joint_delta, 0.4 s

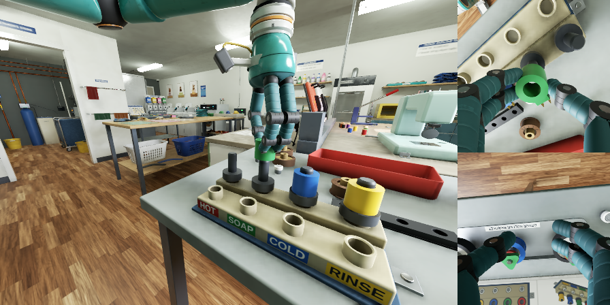R joints 120 89 -110 112 110 -78 -59, 406 -336 142, 1 0 -100, -15 99 -1, 40, tips 0 -29 146, 12 28 147, -12 28 146. L joints 97 74 -76 118 -76 86 124, 392 212 134, 0 -1 -100, 50 87 -1, 24, tips 0 21 145, 12 -19 146, -12 -21 146. Torso joints 484. Base. Camera 172 68 187, 66 70 -28, 73 -68 0

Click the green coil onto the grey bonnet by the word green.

R500500500500500500500501t500500500i500500500m500499500 L487498495504486488502485t500475488i500521492m500522492 B500500500
